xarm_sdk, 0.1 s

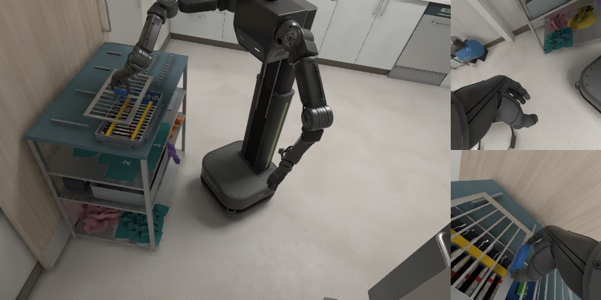R 654 -204 938, 2 -2 -100, 74 -67 3, 36, tips 13 8 105, 13 75 107, 5 38 54, -8 36 47, -18 35 43. L 141 381 596, -26 0 -97, -97 0 26, 30, tips 13 -18 105, 18 -61 105, 3 -60 105, -10 -61 102, -23 -62 92. Base. Camera 1007 961 1807, -46 -53 -72, -82 56 11
right.set_servo_cartesian([653.9, -204.2, 938.0, 178.4, 0.0, 47.8])
right.set_gripper_position(377)
right.move_thumb(12.6, 8.0, 105.1)
right.move_index(12.6, 75.0, 106.5)
right.move_middle(5.1, 37.7, 53.6)
right.move_ring(-8.3, 35.6, 47.5)
right.move_little(-18.5, 34.8, 43.1)
left.set_servo_cartesian([140.8, 380.6, 595.9, 165.1, 0.0, -90.0])
left.set_gripper_position(317)
left.move_thumb(12.6, -17.9, 104.6)
left.move_index(17.7, -60.8, 105.1)
left.move_middle(3.4, -60.3, 105.3)
left.move_ring(-10.4, -61.3, 102.3)
left.move_little(-23.2, -62.4, 91.9)
base.move(0.0, 0.0, 0.0)

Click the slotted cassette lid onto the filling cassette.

right.set_servo_cartesian([653.2, -143.8, 939.2, 179.5, 0.0, 47.8])
right.set_gripper_position(222)
right.move_thumb(13.4, 27.1, 103.0)
right.move_index(13.6, 56.6, 105.8)
right.move_middle(5.1, 37.7, 53.5)
right.move_ring(-8.4, 35.7, 47.3)
right.move_little(-18.2, 34.8, 43.0)
left.set_servo_cartesian([140.6, 380.6, 595.7, 165.1, 0.0, -90.0])
left.set_gripper_position(315)
left.move_thumb(12.6, -17.6, 104.1)
left.move_index(17.6, -60.1, 105.2)
left.move_ring(-10.4, -61.2, 102.3)
left.move_little(-23.2, -62.3, 91.9)
base.move(0.1, 0.1, 0.0)
